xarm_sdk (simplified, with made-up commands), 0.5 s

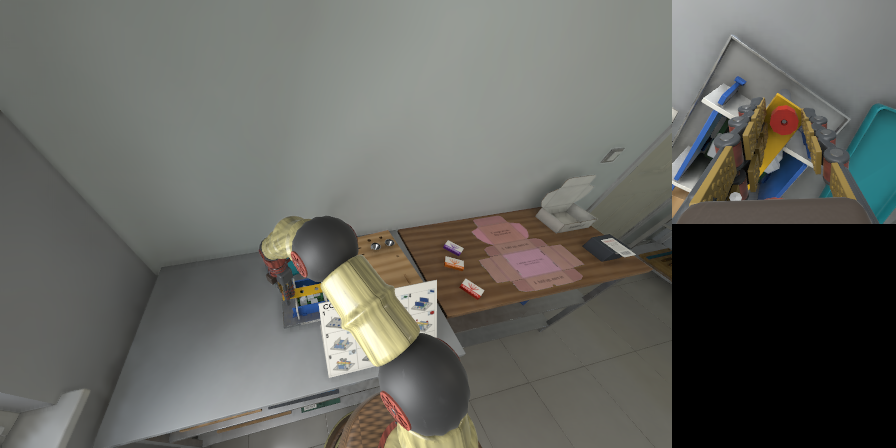R 569 339 973, 0 0 -100, 71 70 0, 35. Base. Camera 61 188 1833, 71 -8 -70, -10 -99 0
arm.set_servo_cartesian([569.1, 338.9, 972.5, 180.0, 0.4, 134.5])
arm.set_gripper_position(224)
base.move(0.0, 0.0, 0.0)

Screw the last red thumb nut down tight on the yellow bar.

arm.set_servo_cartesian([569.0, 338.8, 973.0, 180.0, 0.5, 154.0])
arm.set_gripper_position(89)
base.move(-0.1, 0.0, 0.0)
